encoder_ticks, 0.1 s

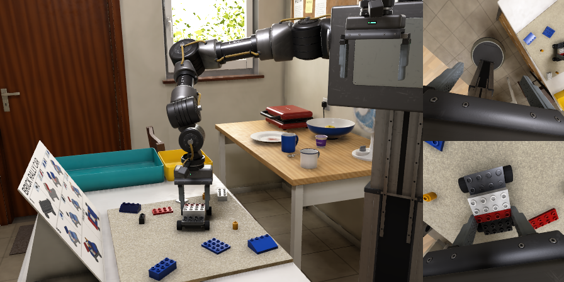R joints 73 72 -112 107 -54 -15 -90, 354 -490 60, 0 0 -100, 52 -85 0, 62. L joints 139 0 -96 120 -56 38 -140, 316 -14 464, 0 0 -100, 0 -100 0, 110. Torso joints 899. Base. Camera 1257 219 560, -79 -56 -25, -57 82 -3
2881,2865,774,3265,1430,1873,1019,62,3630,2049,952,3419,1414,2480,451,110,899,0,0,2048

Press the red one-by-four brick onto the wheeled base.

2882,2866,774,3267,1429,1871,1017,75,3631,2051,953,3420,1414,2480,451,110,899,0,0,2048
